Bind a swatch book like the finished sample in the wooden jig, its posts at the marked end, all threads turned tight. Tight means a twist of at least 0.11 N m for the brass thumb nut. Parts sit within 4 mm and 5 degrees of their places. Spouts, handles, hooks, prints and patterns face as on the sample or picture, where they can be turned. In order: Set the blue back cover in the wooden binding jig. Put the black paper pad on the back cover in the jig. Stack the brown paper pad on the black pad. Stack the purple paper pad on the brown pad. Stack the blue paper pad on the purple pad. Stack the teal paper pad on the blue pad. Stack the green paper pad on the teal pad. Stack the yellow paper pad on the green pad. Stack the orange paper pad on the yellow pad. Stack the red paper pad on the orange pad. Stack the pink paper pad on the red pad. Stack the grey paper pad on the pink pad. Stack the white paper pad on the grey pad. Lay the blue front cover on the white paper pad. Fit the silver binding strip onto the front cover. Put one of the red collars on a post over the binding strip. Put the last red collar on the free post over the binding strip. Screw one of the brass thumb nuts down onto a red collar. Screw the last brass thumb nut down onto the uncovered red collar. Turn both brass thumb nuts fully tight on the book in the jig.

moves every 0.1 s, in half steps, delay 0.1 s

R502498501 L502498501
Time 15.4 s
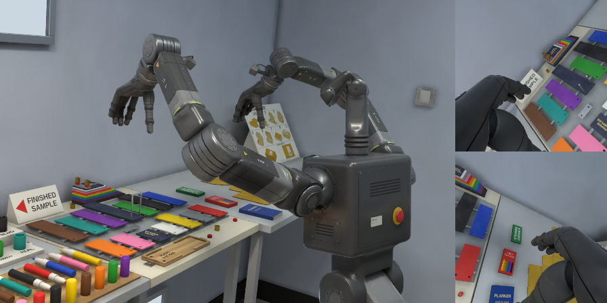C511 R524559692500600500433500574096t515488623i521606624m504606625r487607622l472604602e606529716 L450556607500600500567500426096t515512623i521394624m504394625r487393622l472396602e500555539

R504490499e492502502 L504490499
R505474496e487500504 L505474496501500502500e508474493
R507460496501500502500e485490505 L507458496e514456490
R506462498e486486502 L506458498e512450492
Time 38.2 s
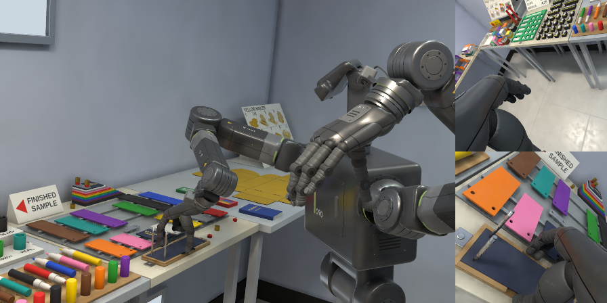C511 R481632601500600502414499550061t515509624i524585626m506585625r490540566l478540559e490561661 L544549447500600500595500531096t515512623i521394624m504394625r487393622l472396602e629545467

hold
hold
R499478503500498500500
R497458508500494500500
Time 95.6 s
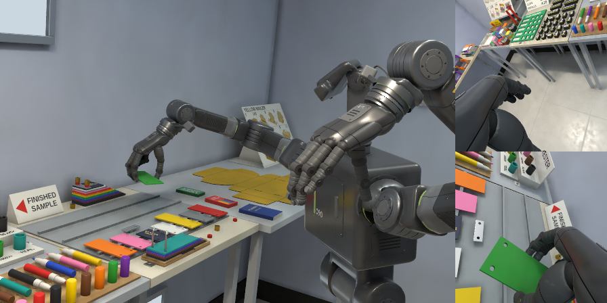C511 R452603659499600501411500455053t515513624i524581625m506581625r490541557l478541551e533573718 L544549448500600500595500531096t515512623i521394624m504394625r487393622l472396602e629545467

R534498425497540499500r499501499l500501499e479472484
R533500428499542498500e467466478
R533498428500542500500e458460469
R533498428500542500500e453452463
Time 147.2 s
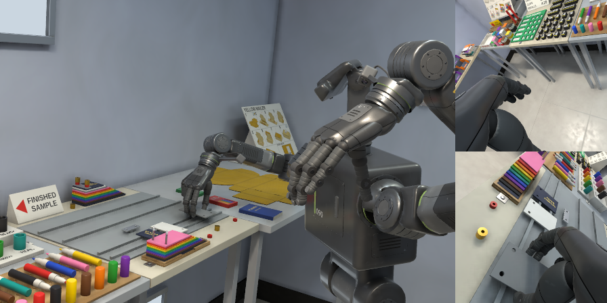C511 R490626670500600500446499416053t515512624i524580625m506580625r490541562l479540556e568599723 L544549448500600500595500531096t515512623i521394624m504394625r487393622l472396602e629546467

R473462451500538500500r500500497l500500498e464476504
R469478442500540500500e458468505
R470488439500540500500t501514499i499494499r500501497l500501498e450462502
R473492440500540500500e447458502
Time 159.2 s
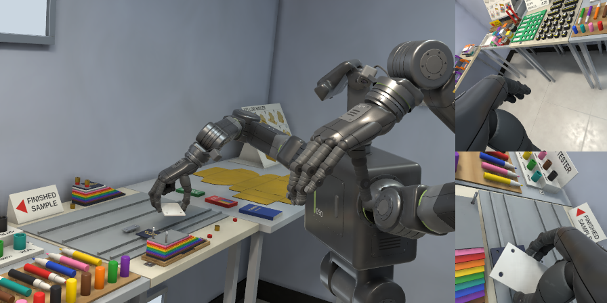C511 R474614624499600500403499474053t515512624i524580626m506580625r490542556l478541551e518563707 L544549448500600500595500531096t515512623i521394624m504394625r487393622l472396602e629545467

R506498459499542498500e443456434
R505496460500542500500e445456429
R505496460500542500500e448456421
R506498459500542500500
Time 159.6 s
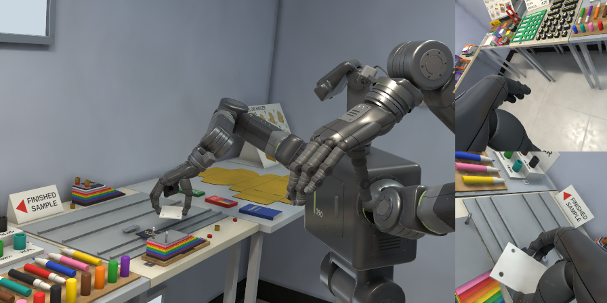C511 R475613616499600500400499503053t515512624i524580625m506580625r490543556l478542551e507554693 L544549448500600500595500531096t515512623i521394624m504394625r487393622l472396602e629545467

R506496454500542500500
R507496452500540500500
R508496449499540498500
R507496447499540498500
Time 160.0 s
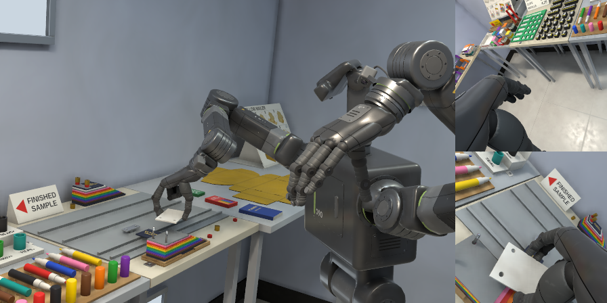C511 R477613606500600500405500532053t515512624i524580625m506580625r490543556l478542551e499548675 L544549447500600500595500531096t515512623i521394624m504394625r487393622l472396602e629545467

R508496449500536500500
R507496456500526500500e485484425
R505496475500514500500
hold
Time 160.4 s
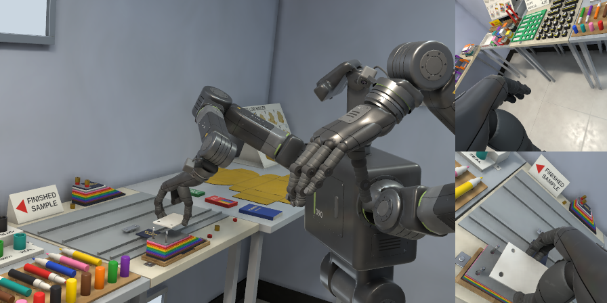C511 R478612596500600501413500549053t515512624i524580625m506580625r490543556l478542551e495545660 L544549447500600500595500531096t515512623i521394624m504394625r487393622l472396602e629545467

hold
R500500504498500501500
hold
Rt500514499m500494499
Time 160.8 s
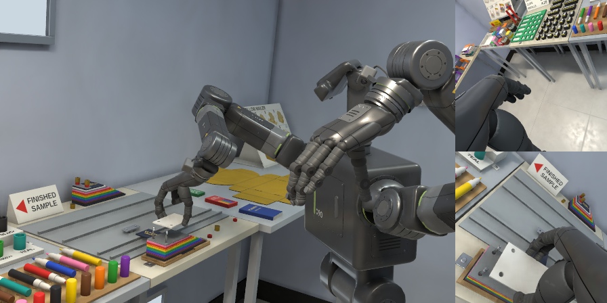C511 R478612597500600500413500550053t515512624i524580625m506580625r490543556l478542551e495545660 L544549448500600500595500531096t515512623i521394624m504394625r487393622l472396602e629545467

R498498496
R493500490498500501500
R490502485496498502500
R489504483495498503500
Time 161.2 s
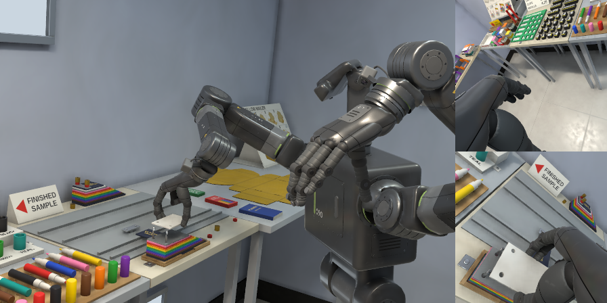C511 R477613594499600499413500549053t514512624i524580625m506580625r490543556l478542551e494546659 L544549447500600500595500531096t515512623i521394624m504394625r487393622l472396602e629545467

R491504487
R496504496
R500504500
R501504502
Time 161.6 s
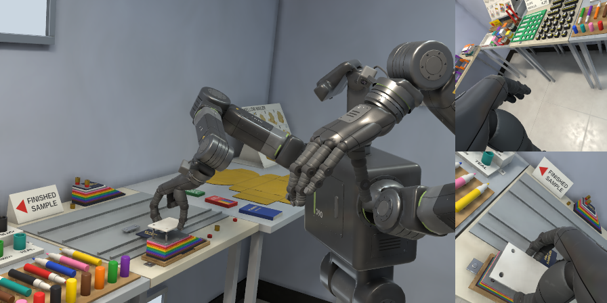C511 R476614592498600498413500549053t514512624i524580625m506580625r490543556l478542551e494547658 L544549447500600500595500531096t515512623i521394624m504394625r487393622l472396602e629545467

R501506502
R501506502
R502506504
hold
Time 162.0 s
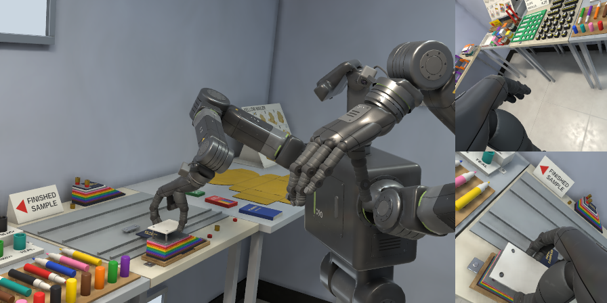C511 R476615592498600498413500549053t514512624i524580625m506580625r490543556l478542551e494547657 L544549447500600500595500531096t515512623i521394624m504394625r487393622l472396602e629545467

hold
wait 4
R500496504
hold
hold
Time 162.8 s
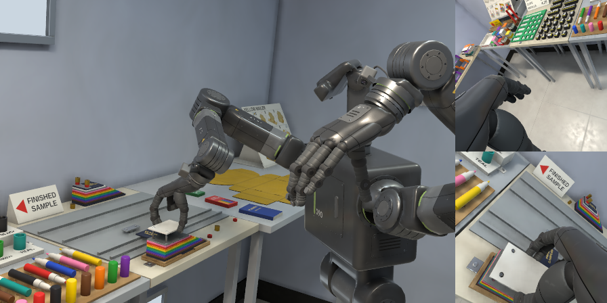C511 R476615593498600498413500549053t515512624i524580625m506580625r490543556l478542551e494547658 L544549447500600500595500531096t515512623i521394624m504394625r487393622l472396602e629545467

hold
R501506502
R501512502
R501518502
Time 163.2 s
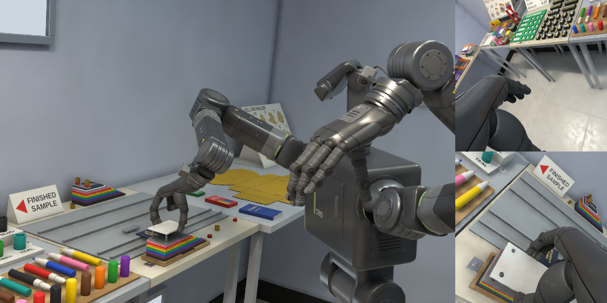C511 R476616593498600498413500549053t514512624i524580625m506580625r490543556l478542551e493548657 L544549447500600500595500531096t515512623i521394624m504394625r487393622l472396602e629545467

R501518502t500511499i500495499m500495499
R501516502t500504500i500498500m500498500
R501512502t500499500i500501500m500501500
R501510502t500499500i500501500m500501500
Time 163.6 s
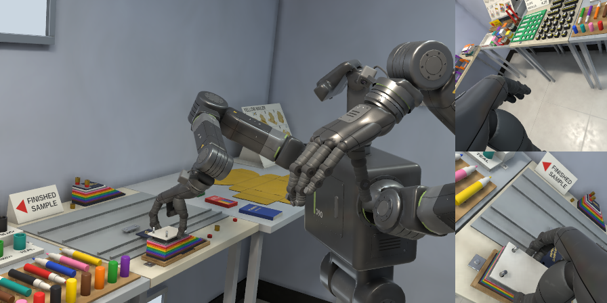C511 R476620593498600498413500549055t514511624i524581625m506581626r490543556l478542551e492550657 L544549447500600500595500531096t515512623i521394624m504394625r487393622l472396602e629545467

R501506502t500498500i500502500m500502500
Rt500498500i500503500m500503500
R501500502t500497500
Rt500499500i500502500r500499502l500499501
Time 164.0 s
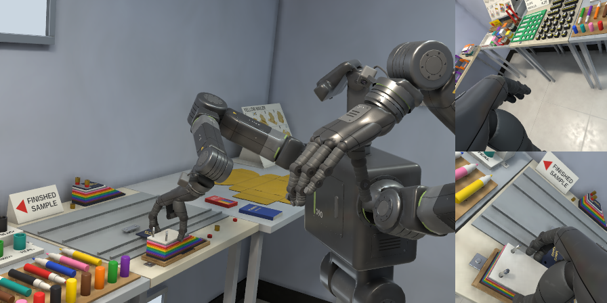C511 R476621593498600498413500549060t514508624i524584625m506584625r490543556l478542551e492550657 L544549447500600500595500531096t515512623i521394624m504394625r487393622l472396602e629545467

Rr500497503l501497503
Rr500499505l500499504
R501488502t501501500r500499504l501498505
R502468504500496500500r500501505l501499506
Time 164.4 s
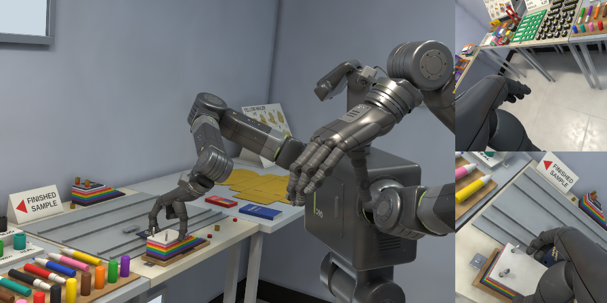C511 R476620592498600498413500549061t514508624i524584625m506584625r490541560l478540554e492550657 L544549447500600500595500531096t515512623i521394624m504394625r487393622l472396602e629545467

R500456504500484500500r500499505e513476522
R498458510500472500500r500499504l500500503e517478539
R495470513500464500500r500499503e516488550
R493480517500460500500e515500557
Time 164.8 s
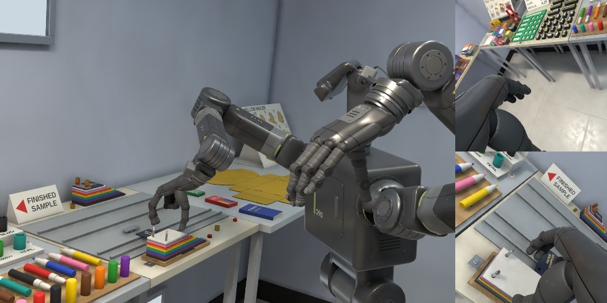C511 R475613594499600498406500534061t515509624i524584625m506584625r490540565l478539559e495547663 L544549447500600500595500531096t515512623i521394624m504394625r487393622l472396602e629545467

R492490520500458500500e515510562
R492500524501458502500e518512563
R490506525501458502500
R488508526500460500500
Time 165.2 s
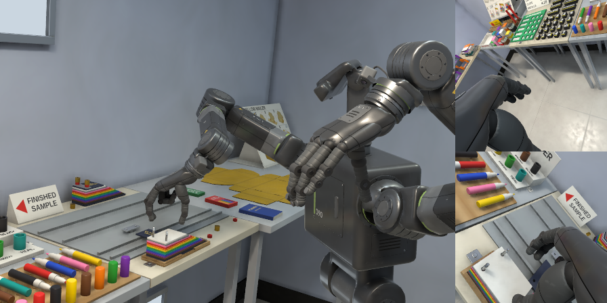C511 R473612598499600498400499505061t515509624i524584625m506584625r490540566l478539559e499549676 L544549447500600500595500531096t515512623i521394624m504394625r487393622l472396602e629545467

R489512528500460500500
R487514529500460500500
R489514528500458500500
R489514528500458500500
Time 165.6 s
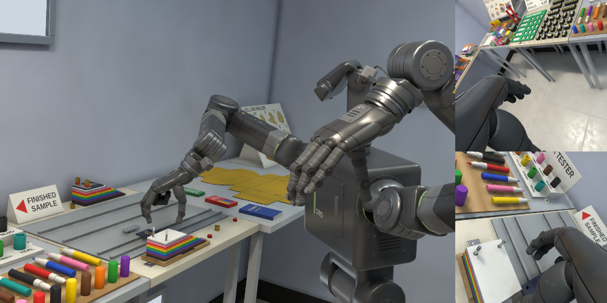C511 R471615603500600498403499476061t515509624i524584625m506584625r490540566l478539559e503555688 L544549447500600500595500531096t515512623i521394624m504394625r487393622l472396602e629545467

R489514528500460500500
R487514529500460500500e531524549
R487514529500460500500e530522543
R487514529501458502500e529518537
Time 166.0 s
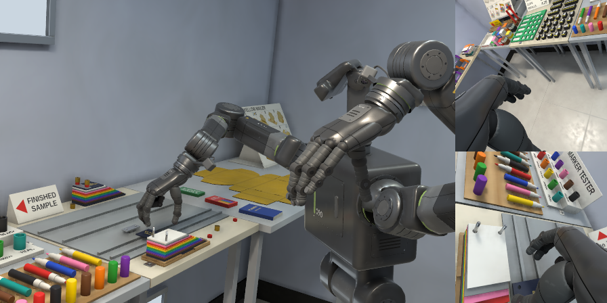C511 R469618608500600499413499450061t515509624i524584625m506584625r490540566l478539559e509560698 L544549448500600500595500531096t515512623i521394624m504394625r487393622l472396602e629545467

R486516531501458502500
R486514531500460500500
R485516532500460500500
R485520537500458500500
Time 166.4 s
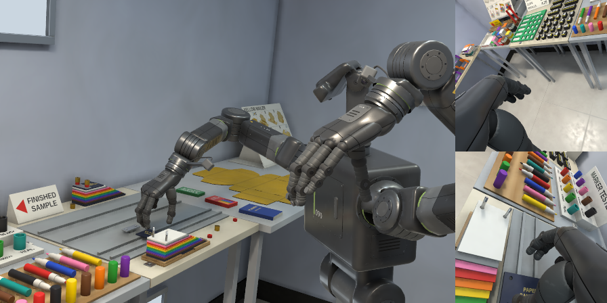C511 R466622614500600499431499427061t515509624i524584625m506584625r490540566l478539559e514565704 L544549448500600500595500531096t515512623i521394624m504394625r487393622l472396602e629546467

R485520537501462502500
R484518535501468502500
R488514526500478500500
R494506514500488500500
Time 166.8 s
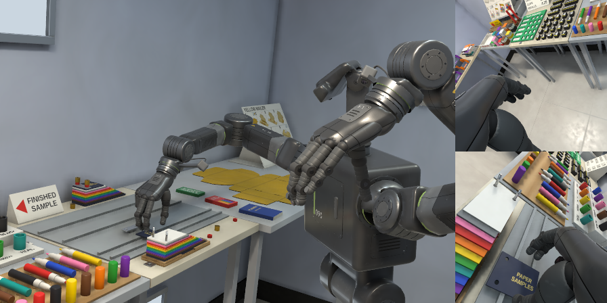C511 R463626621500600499449499414061t515509624i524584625m506584625r490540566l478539559e517569707 L544549448500600500595500531096t515512623i521394624m504394625r487393622l472396602e629546467

hold
hold
hold
R502510499
R502524499
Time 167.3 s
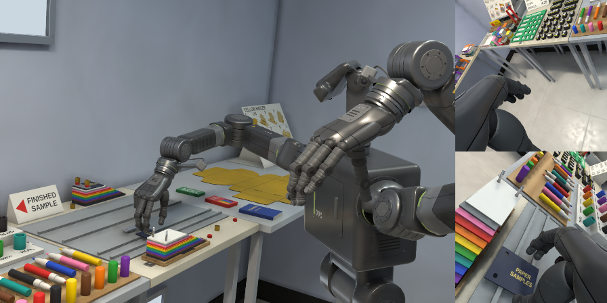C511 R463626621500600499450499413061t515509624i524584625m506584625r490540566l478539559e517569707 L544549448500600500595500531096t515512623i521394624m504394625r487393622l472396602e629546467

R502530499
R502528499500498500500t500503500i500497500m500497500
R500516500t500505500i500495500m500495500
R498506501t500505500i500495500m500495500
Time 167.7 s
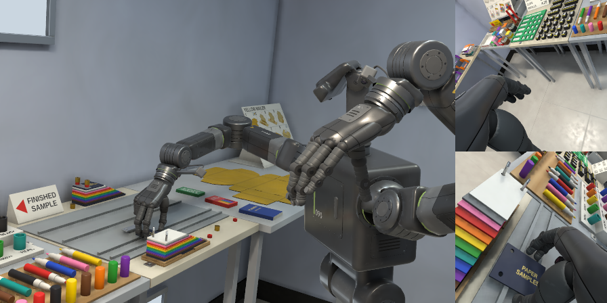C511 R463632621500600499451499413059t515510624i524583625m506583625r490540566l478539559e516570707 L544549448500600500595500531096t515512623i521394624m504394625r487393622l472396602e629546467

Rt499500500i500495500m500495500
Rt500503500i500499500m500499500
Rt500509500i500497500m500497499r500500498l501500499
R501496502t501515499i499496500m500496499r500500497l501500497
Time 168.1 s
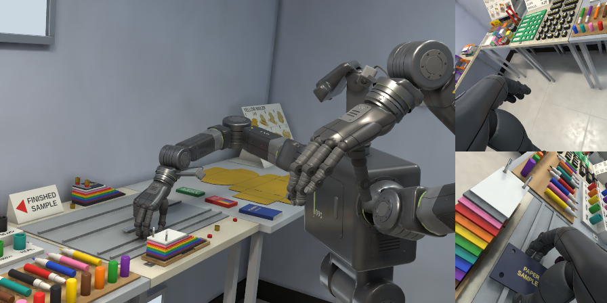C511 R463632621500600499451499413056t515510624i524581625m506580626r490540566l478539559e516570707 L544549448500600500595500531096t515512623i521394624m504394625r487393622l472396602e629546467

R501478502500504500500t501515499i499495500m500495499e503488501
R500456500500510500500i499493499m500493498r500500497
R500442500500522500500r500500497l501501497
R500440500500534500500
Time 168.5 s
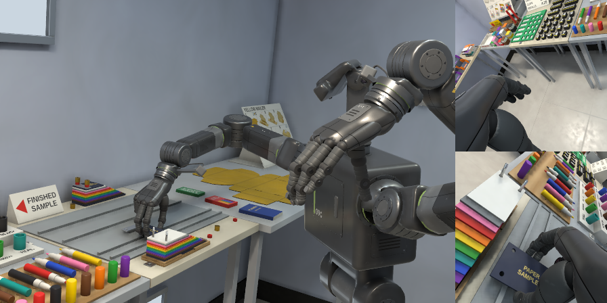C511 R463626621500600499447499415053t515512625i523581625m506581625r490540563l479539556e517568707 L544549448500600500595500531096t515512623i521394624m504394625r487393622l472396602e629545467

R500440500500540500500t501514498m500493499r500500497
R502446499500542500500r500500497l500500498
R503454496500542500500
R504458494500542500500
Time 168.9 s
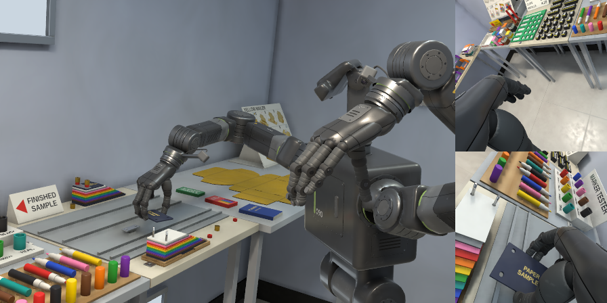C511 R463615621500600499426499433053t515512624i523581625m506580625r490540559l479540553e518565707 L544549448500600500595500531096t515512623i521394624m504394625r487393622l472396602e629545467

R506466490502542499500r500501498l500501498e486470480
R507472488502542499500e484464477
R509480487500540500500
R508484485500542500500t500514499r499501499l500501499
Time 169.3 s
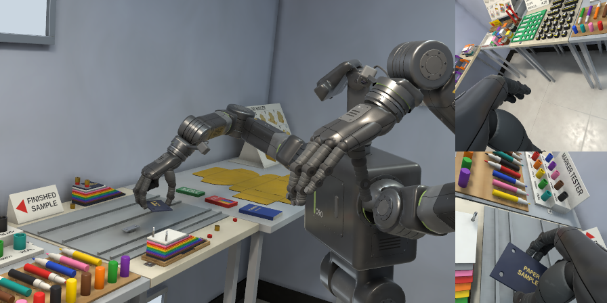C511 R464609619500600500410500457053t515512624i523581625m506580625r491541557l479541551e515559703 L544549448500600500595500531096t515512623i521394624m504394625r487393622l472396602e629546467

R512488483500542500500
R513492480500542500500
R514496478500542500500i500494500r500502499
R515500477500542500500
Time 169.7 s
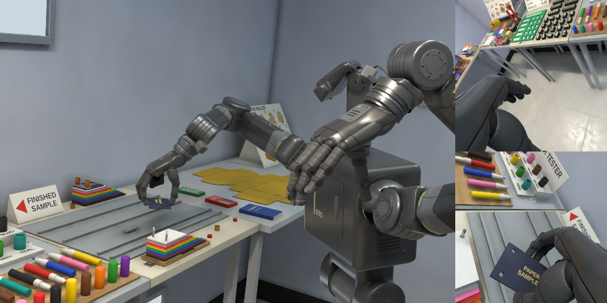C511 R466607615500600500401500485053t515512624i523580625m506580625r490541556l478542551e509553695 L544549448500600500595500531096t515512623i521394624m504394625r487393622l472396602e629546467

R516502474500542500500
R518504473500540500500e470466435
R521506470500542500500e470466430
R523508466500542500500e470470421
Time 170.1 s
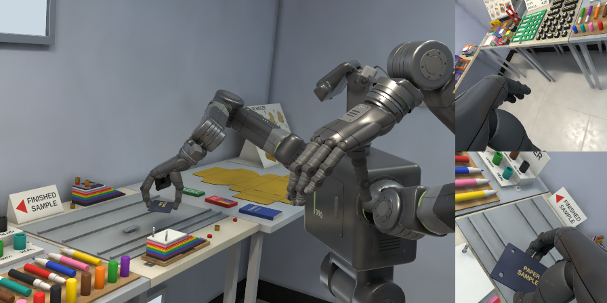C511 R470608609499600500401499514053t515512625i524581626m507581625r490543556l478542551e503547682 L544549448500600500595500531096t515512623i521394624m504394625r487393622l472396602e629545467

R526514458500542500500
R529514455500540500500
R528516457499534498500
R524514463499526498500
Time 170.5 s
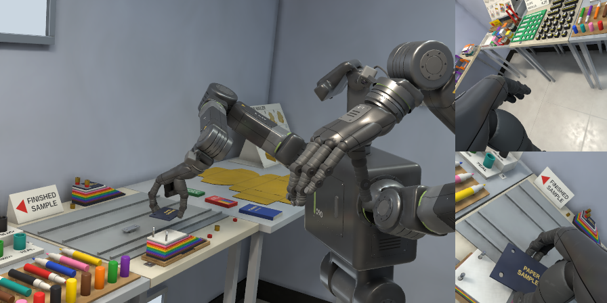C511 R475610601499600500409499542053t515512625i524581626m507581625r490543556l478542551e497544665 L544549447500600500595500531096t515512623i521394624m504394625r487393622l472396602e629545467

R515508481500514500500
R506502495
hold
hold
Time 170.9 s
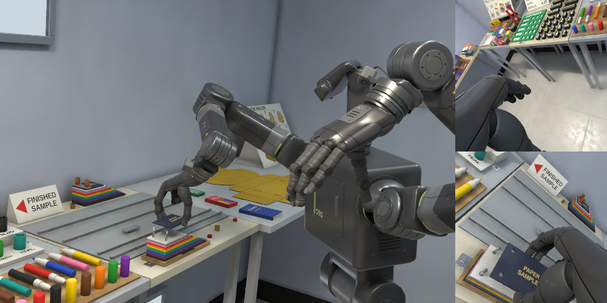C511 R478612597499600501413499550053t515512625i524581626m507581625r490543556l478542551e496544660 L544549447500600500595500531096t515512623i521394624m504394625r487393622l472396602e629545467

hold
R496500493498500501500
R493502486496500502500t502514498i500493499m499493499
R491504482496500502500
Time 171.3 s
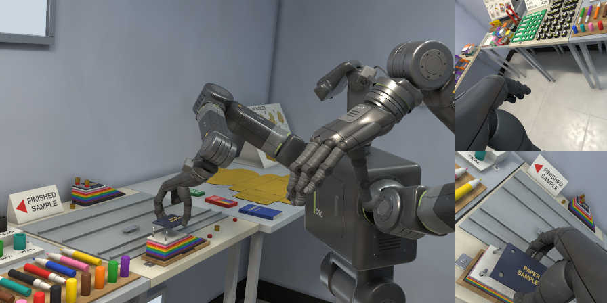C511 R477612596499600500413499550053t515512625i524581626m507581625r490543556l478542551e495544659 L544549447500600500595500531096t515512623i521394624m504394625r487393622l472396602e629545467

R491504482496500502500
R495502489
R498502496498500501500
R501504502
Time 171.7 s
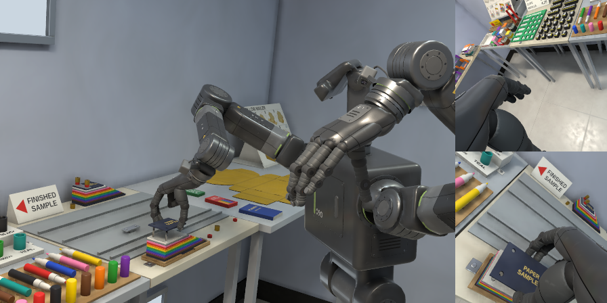C511 R476613592498600498413499550053t516512624i524581625m506580625r490543556l478542551e495545657 L544549447500600500595500531096t515512623i521394624m504394625r487393622l472396602e629545467

R502506504
R502506504
R501506502
hold
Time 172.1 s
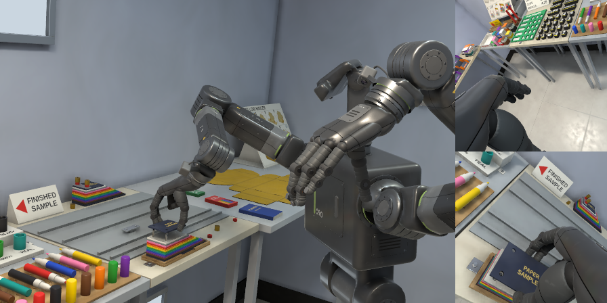C511 R476615592498600498413499550053t516512624i524581625m506580625r490543556l478542551e494545657 L544549447500600500595500531096t515512623i521394624m504394625r487393622l472396602e629545467

hold
Rt500514499
hold
hold
R499510503500498500500e500498500
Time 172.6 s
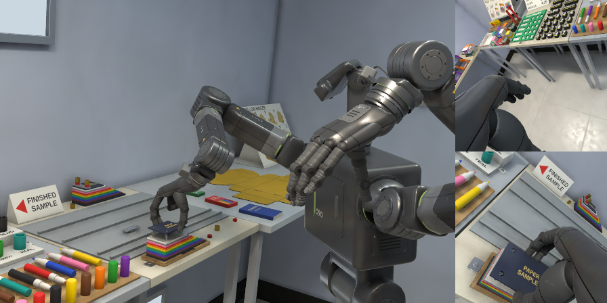C511 R476615592498600498413499550053t516512624i524580625m506580625r490543556l478542551e494546657 L544549447500600500595500531096t515512623i521394624m504394625r487393622l472396602e629545467

R502520504500496500500t500511499i499495500m500495499
R501520502t500504500i500498500m500498500
R501514502t500499500i500501500m500501500
R501510502t500499500i500501500m500501500
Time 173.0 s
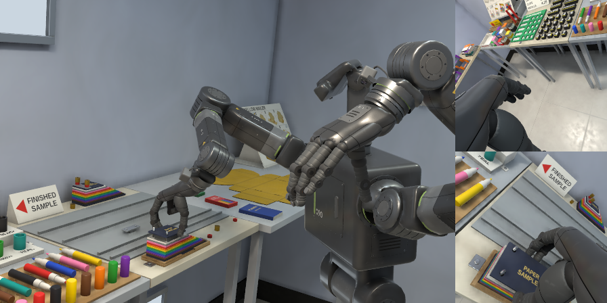C511 R476618592498600498412499548054t515511625i524581625m506581625r490543556l478542551e494547656 L544549447500600500595500531096t515512623i521394624m504394625r487393622l472396602e629545467

R501506502t500498500i500502500m500502500
R501502502t500498500i500503500m500502500
Rt500497500m500503500
Rt500499500r500499502l500499501
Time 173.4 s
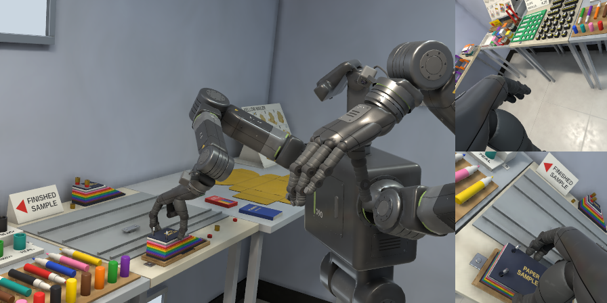C511 R476620592498600498412499548059t515509625i524584625m506583625r490543556l478542551e493547656 L544549447500600500595500531096t515512623i521394624m504394625r487393622l472396602e629545467

Rr500497503l500498505
Rr500498506l500499504
R501486502500498500500r500499504l501498504
R499466503500494500500r500500503l501499504
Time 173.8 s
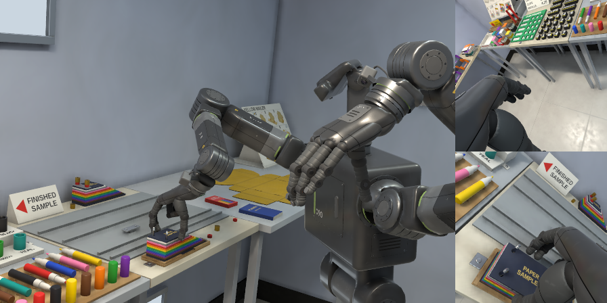C511 R476620592498600498412499548061t515508625i524585625m506585625r490540560l478540555e493547656 L544549447500600500595500531096t515512623i521394624m504394625r487393622l472396602e629545467

R497452508500486500500r500500502l501499504
R492454515500472500500r500500502l500501503
R486466522500462500500r500500502l500500502
R480484528500460500500r500500502e518502569
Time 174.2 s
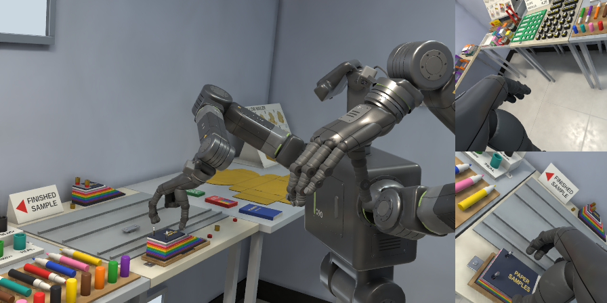C511 R475612594498600498407499536061t515508625i524585625m506585625r490541563l479539559e496545665 L544549447500600500595500531096t515512623i521394624m504394625r487393622l472396602e629545467

R476498532500460500500r500500502e518512569
R475508535500460500500r500500502e519522575
R476514537500458500500e521530574
R474516537500458500500
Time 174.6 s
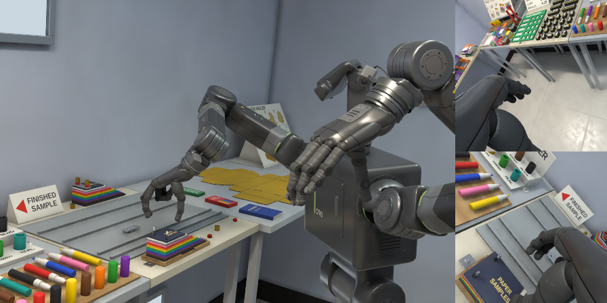C511 R470612600499600498400499508061t515508625i524585625m506585625r490540565l478539559e500548679 L544549447500600500595500531096t515512623i521394624m504394625r487393622l472396602e629545467

R474516537500458500500
R475514535501460502500
R475514535501460502500
R475514535500460500500
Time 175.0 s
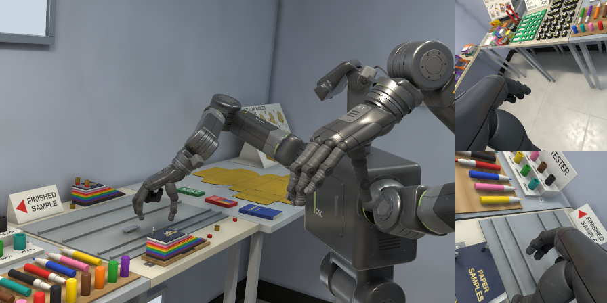C511 R465615607499600499402499479061t515508625i524585625m506585625r490540566l478539559e506555692 L544549448500600500595500531096t515512623i521394624m504394625r487393622l472396602e629545467

R475514535500458500500
R475514535500458500500
R475514535500458500500
R473514536501460502500e524518531
